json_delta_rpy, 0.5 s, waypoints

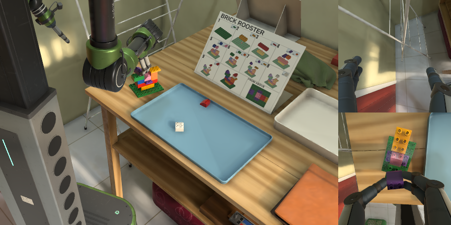R 432 -133 120, 14 4 -99, -33 -94 -8, 25, tips 0 -21 144, 12 22 146, -12 22 146. L 487 281 193, 66 10 -74, -42 -78 -47, 126, tips 0 75 145, 12 -74 147, -12 -74 147. Base. Camera -657 -661 951, 71 25 -66, 36 -93 4

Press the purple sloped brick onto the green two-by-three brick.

{"right": {"position": {"x": -0.1, "y": 15.5, "z": -12.0}, "rotation": {"roll": -2.4, "pitch": 9.2, "yaw": -20.8}, "grip": 0.08, "thumb": {"thumb_x": 0.0, "thumb_y": 24.4, "thumb_z": -10.9}, "index": {"index_x": 0.0, "index_y": -21.8, "index_z": -8.0}, "middle": {"middle_x": 0.0, "middle_y": -22.9, "middle_z": -9.0}}, "left": {"position": {"x": 0.1, "y": 0.0, "z": 0.0}}, "base": {"forward": -0.2, "left": 0.0, "turn_left": 0.0}}
